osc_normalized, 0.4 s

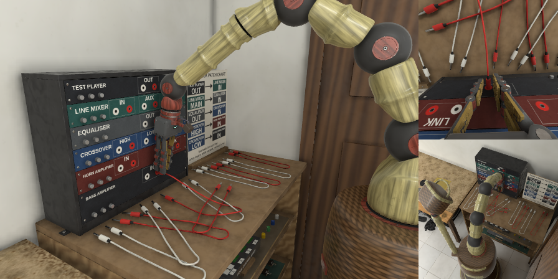R 721 -161 111, 18 -7 -98, 36 93 0, 24. Base. Camera 396 724 461, 18 -95 -27, -98 -18 0

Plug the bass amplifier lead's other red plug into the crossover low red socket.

[-0.231, 0.226, 0.071, -0.002, -0.011, -0.140, 0.63, 0.000, 0.000, 0.000]
